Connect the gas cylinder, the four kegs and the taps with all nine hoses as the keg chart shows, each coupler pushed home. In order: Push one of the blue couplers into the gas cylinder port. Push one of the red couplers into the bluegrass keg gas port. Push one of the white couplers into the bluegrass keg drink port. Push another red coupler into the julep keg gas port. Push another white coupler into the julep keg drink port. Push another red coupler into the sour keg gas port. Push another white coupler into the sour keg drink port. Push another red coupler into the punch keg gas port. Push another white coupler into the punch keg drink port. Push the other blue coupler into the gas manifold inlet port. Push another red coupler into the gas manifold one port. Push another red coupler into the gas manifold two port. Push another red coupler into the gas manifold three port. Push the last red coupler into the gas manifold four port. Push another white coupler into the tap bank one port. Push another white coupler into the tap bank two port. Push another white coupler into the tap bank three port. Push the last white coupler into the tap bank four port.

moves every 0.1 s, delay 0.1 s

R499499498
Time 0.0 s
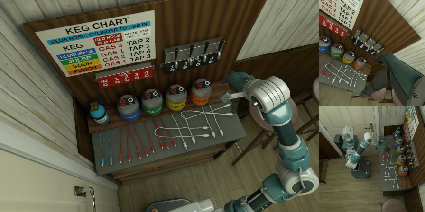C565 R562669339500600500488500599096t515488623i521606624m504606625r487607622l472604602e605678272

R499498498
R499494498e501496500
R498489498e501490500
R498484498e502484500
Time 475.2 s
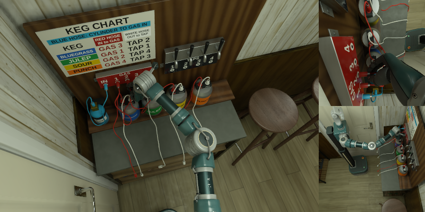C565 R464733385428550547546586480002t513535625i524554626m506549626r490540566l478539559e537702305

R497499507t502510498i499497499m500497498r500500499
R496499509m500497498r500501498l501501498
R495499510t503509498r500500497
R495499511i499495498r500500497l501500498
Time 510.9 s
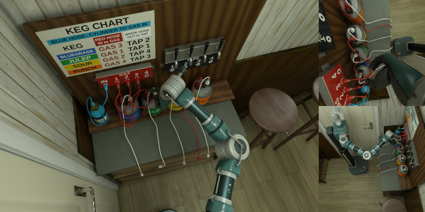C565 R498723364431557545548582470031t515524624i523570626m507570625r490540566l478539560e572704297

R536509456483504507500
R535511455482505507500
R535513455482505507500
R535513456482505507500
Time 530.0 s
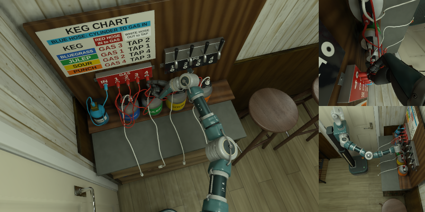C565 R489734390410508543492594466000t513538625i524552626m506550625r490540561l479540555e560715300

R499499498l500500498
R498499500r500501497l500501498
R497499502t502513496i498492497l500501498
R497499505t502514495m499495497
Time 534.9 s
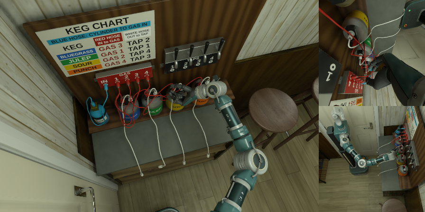C565 R529730384414508551489594467027t515526624i523567625m506568625r490540566l478539559e594716290

B542474436
B537477442
B528482455
B516489473
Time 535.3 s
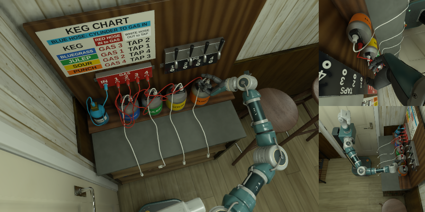C565 R562731396423508563483593468027t515526624i523567625m506568625r490540566l478539559e614716291

hold
hold
hold
R499500500
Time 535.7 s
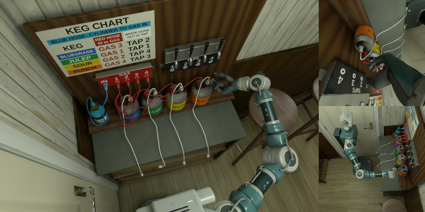C565 R568730395425507565483594469027t515526624i523567625m506568625r490540566l478539559e616716291

hold
hold
hold
hold
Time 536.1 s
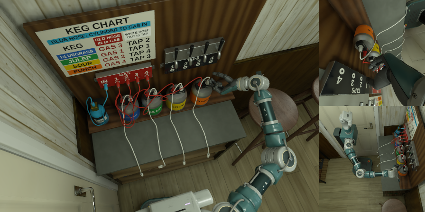C565 R568730396425507565482593469027t515526624i523567625m506568625r490540566l478539559e615716291

hold
hold
R498504484498497503500t500498500i500502500m500502500
R496509469497494507500
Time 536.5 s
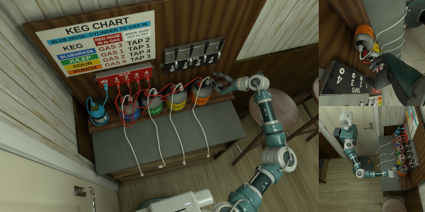C565 R568731394424507564482593468028t515526624i523568625m506568625r490540566l478539559e616716290

R496513455495492511500i500502500
R495515449494491512500
R494517446494490513500
R493518446494489514500
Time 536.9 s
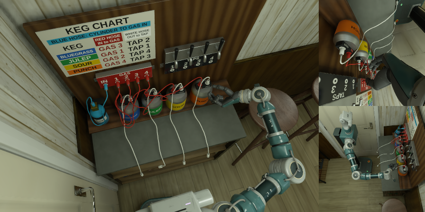C565 R565738372416497553470585457031t515524624i524570626m506570625r490540566l478539559e624720277

R493520447493489514500
R493521447492489514500
R492522447492490514500
R492523447492490514500
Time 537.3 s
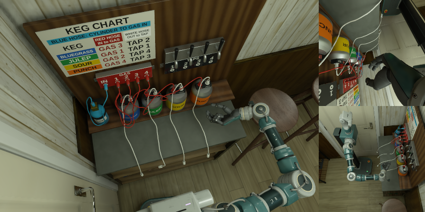C565 R562745353411486543462575445031t515524624i524570626m506570625r490540566l478539559e629720265

R491524448492490513500
R491525448492491513500
R490527449491492513500
R489529450490492512500e501505492
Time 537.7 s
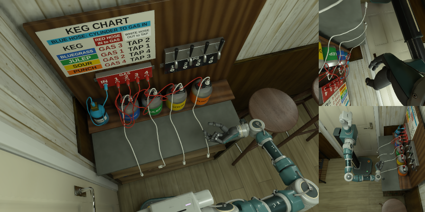C565 R558755332410474535457560432031t515524624i524570626m506570625r490540566l478539559e632720257

R488530452490492511500
R488532453490493511500
R487535454489494511500
R486537456488494510500
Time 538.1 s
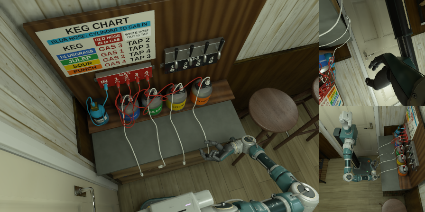C565 R554768312412464531455541421031t515524624i524570626m506570625r490540566l478539559e631725255

R485539459487495508500
R484542462486497506500
R483545467485498505500
R482547473484499503500
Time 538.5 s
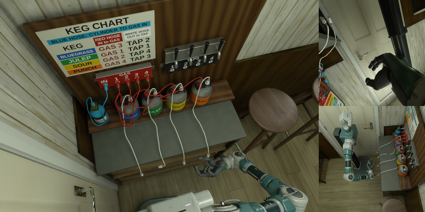C565 R548785297415461534456520413031t515524624i524570626m506570625r490540566l478539559e626738252

R482549480484501501500
R481551485483502498500
R480552490482503497500e475533501
R479551494482503496500
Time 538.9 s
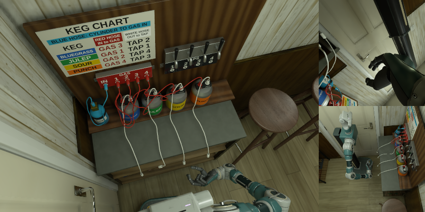C565 R539809291416472546453496412031t515524624i524570626m506570625r490540566l478539559e616753251

R477551497482503496500
R475550499482504496500
R472548501482504495500
R470545504482504495500
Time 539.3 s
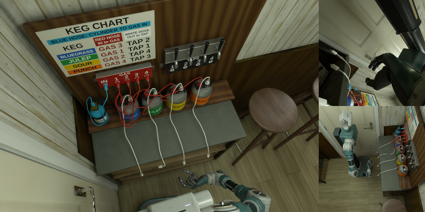C565 R530828292417487554449478417031t515524624i524570626m506570625r490540566l478539559e602766252

R466541509483503496500
R463534513484503496500
R466522516488503497500
R473512514492502498500
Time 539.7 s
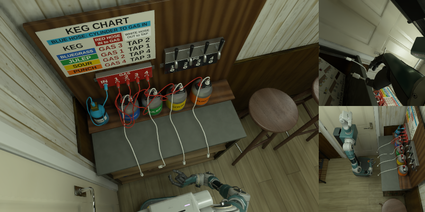C565 R517842297419503559445463425031t515524624i524570626m506570625r490540566l478539559e585775257

R484505509496501498500
hold
hold
R500500498500500500500
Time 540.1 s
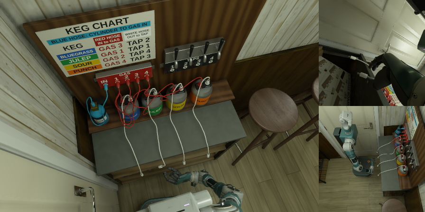C565 R513844300420506559443461427031t515524624i524570626m506570625r490540566l478539559e582776258

hold
hold
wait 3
R499500500
hold
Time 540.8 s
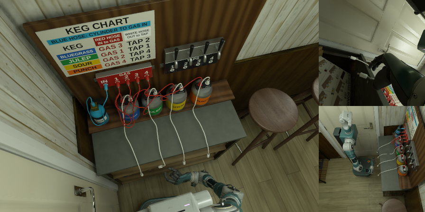C565 R513844299420506559443461427031t515524624i524570626m506570625r490540566l478539559e582776258

hold
hold
R493500504
R486501508
R481502511
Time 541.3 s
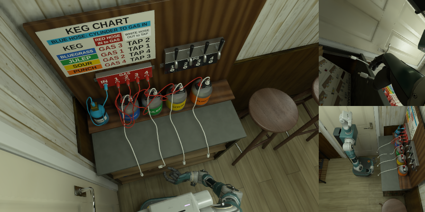C565 R510844301420506559443461427031t515524624i524570626m506570625r490540566l478539559e579777259

R482502511499500499500
R483501509
R486501508
hold
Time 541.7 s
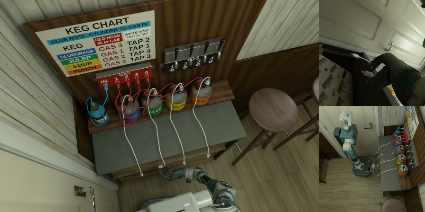C565 R504845306420507559443461428031t515524624i524570626m506570625r490540566l478539559e573778263

R497500501
hold
hold
R499500500t500504500i500495500m500496500
R498500501
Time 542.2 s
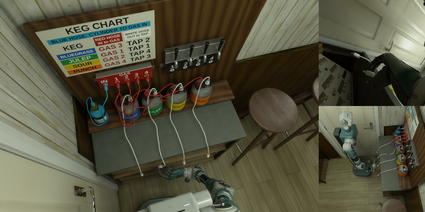C565 R503845306420507559443461428030t515525624i524569626m506569625r490540566l478539559e573778263

Rt500504500i500494500m500496500
Rt500503500i500494500m500496500
R499500499t499503500i500494500m500496500
Rt499503500i500494499m500496500
